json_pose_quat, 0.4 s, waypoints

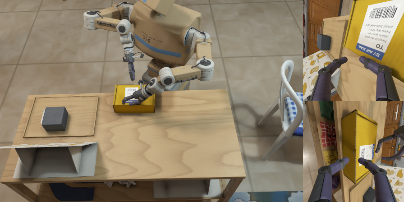R 392 29 941, 52 49 -70, 62 35 70, 22, tips 0 -19 146, 0 19 147. L 561 119 947, 35 -62 -70, -62 41 -67, 30, tips 0 23 146, 0 -23 146. Base. Camera 1182 756 2163, -47 -35 -81, -56 83 -4
{"right": {"position": [0.392, 0.029, 0.941], "rotation": [0.122, 0.439, 0.812, 0.365], "gripper": 0.022, "thumb": [0.000, -0.019, 0.146], "index": [0.000, 0.019, 0.147]}, "left": {"position": [0.561, 0.119, 0.947], "rotation": [0.032, -0.383, 0.840, -0.383], "gripper": 0.030, "thumb": [0.000, 0.023, 0.146], "index": [0.000, -0.023, 0.146]}, "base": [0.000, 0.000, 0.000]}

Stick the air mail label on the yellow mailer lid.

{"right": {"position": [0.382, 0.033, 0.885], "rotation": [0.121, 0.439, 0.814, 0.362]}, "left": {"position": [0.556, 0.116, 0.961], "rotation": [0.029, -0.377, 0.843, -0.383], "gripper": 0.041, "thumb": [0.000, 0.033, 0.148], "index": [0.000, -0.024, 0.147]}}
